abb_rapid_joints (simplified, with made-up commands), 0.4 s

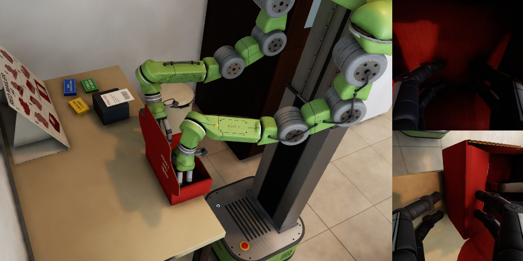R joints 7 -10 58 49 71 -122 -49, 506 -129 61, 1 48 -88, 3 88 48, 52, tips 18 -33 146, 18 36 147, -18 36 147, -18 -33 147. L joints -23 -9 55 50 27 -102 -38, 524 29 22, 21 -1 -98, 4 100 0, 40, tips 18 28 146, 18 -28 147, -18 -28 147, -18 28 146. Torso joints 786. Base. Camera 937 716 1062, -41 -59 -70, -87 47 11
T_ROB_R: MoveAbsJ [6.9,-10.0,58.2,48.6,71.0,-122.3,-49.1], v10, fine, tool0;
T_ROB_R: g_MoveTo 52.4;
T_ROB_R: Set_thumb [18.1,-32.9,146.2];
T_ROB_R: Set_index [18.4,35.6,146.7];
T_ROB_R: Set_middle [-18.4,35.9,146.9];
T_ROB_R: Set_ring [-18.4,-32.7,146.5];
T_ROB_L: MoveAbsJ [-22.9,-9.0,54.6,50.0,27.3,-101.8,-37.6], v10, fine, tool0;
T_ROB_L: g_MoveTo 40.3;
T_ROB_L: Set_thumb [18.1,28.3,146.4];
T_ROB_L: Set_index [18.4,-28.0,146.6];
T_ROB_L: Set_middle [-18.4,-27.6,146.6];
T_ROB_L: Set_ring [-18.4,27.8,146.2];
Set_torso [785.7];
Set_base [0.0,0.0,0.0];

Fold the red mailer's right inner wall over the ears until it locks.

T_ROB_R: MoveAbsJ [-5.8,-10.1,61.0,50.1,54.3,-124.0,-37.2], v150, fine, tool0;
T_ROB_R: g_MoveTo 48.0;
T_ROB_R: Set_index [18.4,30.6,146.7];
T_ROB_R: Set_middle [-18.4,31.2,146.8];
T_ROB_R: Set_ring [-18.4,-32.6,146.5];
T_ROB_L: MoveAbsJ [-23.4,-8.5,53.3,49.5,25.7,-100.5,-37.5], v20, fine, tool0;
T_ROB_L: g_MoveTo 52.1;
T_ROB_L: Set_thumb [18.3,28.5,146.7];
T_ROB_L: Set_index [18.4,-39.6,149.7];
T_ROB_L: Set_middle [-18.4,-27.2,146.2];
T_ROB_L: Set_ring [-18.4,27.4,146.3];
Set_base [0.0,-0.1,0.0];
